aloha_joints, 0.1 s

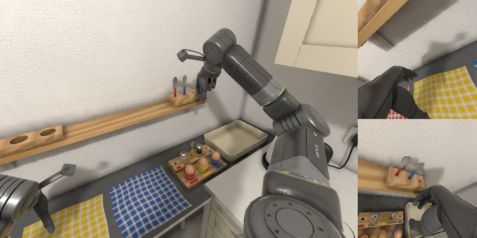R joints 80 86 -43 99 64 -104 46, 371 -573 357, 0 0 -100, 70 -71 0, 30, tips 15 24 124, 24 69 125, 6 70 126, -10 40 66, -21 39 60. L joints 53 3 -48 95 14 -103 50, 512 -17 135, 0 0 -100, -100 0 0, 96, tips 15 12 123, 21 -106 124, 4 -106 125, -13 -107 122, -28 -104 102. Torso joints 384. Base. Head -49 30. Camera 51 -72 599, 57 -65 -50, -75 -66 0
[0.921, 0.057, -0.842, 1.656, 0.246, -1.794, 0.873, 1.00, 0.015, 0.012, 0.123, 0.021, -0.106, 0.124, 0.004, -0.106, 0.125, -0.013, -0.107, 0.122, -0.028, -0.104, 0.102, 1.396, 1.503, -0.745, 1.734, 1.110, -1.813, 0.798, 0.32, 0.015, 0.024, 0.124, 0.024, 0.069, 0.125, 0.006, 0.070, 0.126, -0.010, 0.040, 0.066, -0.021, 0.039, 0.060, 0.384, 0.000, 0.000, 0.000, -0.851, 0.519]

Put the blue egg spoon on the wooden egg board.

[0.919, 0.056, -0.839, 1.656, 0.245, -1.794, 0.871, 1.00, 0.015, 0.012, 0.123, 0.021, -0.106, 0.124, 0.004, -0.106, 0.125, -0.013, -0.107, 0.122, -0.028, -0.104, 0.102, 1.612, 1.351, -0.772, 1.585, 0.997, -1.974, 0.675, 0.32, 0.015, 0.024, 0.124, 0.024, 0.069, 0.125, 0.006, 0.069, 0.125, -0.010, 0.040, 0.065, -0.021, 0.039, 0.060, 0.384, 0.000, 0.000, 0.000, -0.851, 0.519]
